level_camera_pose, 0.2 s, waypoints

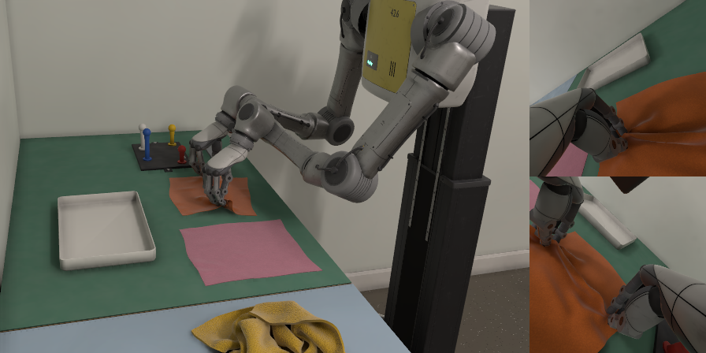R -139 651 1627, -4 100 1, -86 -2 -51, 0, tips 17 40 134, 25 54 135, 6 53 135, -11 51 131. L -90 650 1446, 1 100 -4, 74 2 67, 1, tips 17 -39 134, 25 -57 135, 6 -56 136, -11 -52 132. Base. Camera 1477, 2 37 93, 100 -5 0
R465663657496600501414498449000t500500500i500500500m500500500r500500500 L477663612501600496574502567001t500500500i500500500m500500500r500500500 B500500500

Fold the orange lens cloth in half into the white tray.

R465656656497600502414498449001t500506498i499495498m500497500r500501500 L477655612501600496574502567000t500496499i499502499m500504498
